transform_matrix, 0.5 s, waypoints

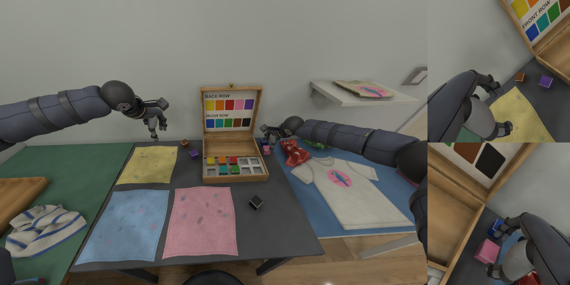R 705 -230 862, 0 0 -100, 100 8 0, 48, tips 15 15 124, 23 78 125, 6 79 125, -10 40 67, -22 39 60. L 559 259 1022, 0 0 -100, -100 0 0, 51, tips 15 -14 124, 24 -80 126, 7 -81 125, -10 -40 65, -21 -39 59. Base. Head 5 42. Camera 134 7 1371, 74 7 -67, 9 -100 0
right matrix: -0.075 0.997 0.002 0.705 0.997 0.075 -0.002 -0.230 -0.002 0.002 -1.000 0.862; gripper: 0.048; thumb: 0.015 0.015 0.124; index: 0.023 0.078 0.125; middle: 0.006 0.079 0.125; ring: -0.010 0.040 0.067; little: -0.022 0.039 0.060
left matrix: -0.003 -1.000 0.000 0.559 -1.000 0.003 0.004 0.259 -0.004 0.000 -1.000 1.022; gripper: 0.051; thumb: 0.015 -0.014 0.124; index: 0.024 -0.080 0.126; middle: 0.007 -0.081 0.125; ring: -0.010 -0.040 0.065; little: -0.021 -0.039 0.059
base: 0.000 0.000 0.000
head: 0.088 0.731

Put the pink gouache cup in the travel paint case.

right matrix: -0.072 0.997 0.002 0.705 0.997 0.072 -0.003 -0.229 -0.003 0.002 -1.000 0.841; gripper: 0.049; index: 0.024 0.078 0.125
left gripper: 0.052
head: 0.090 0.732
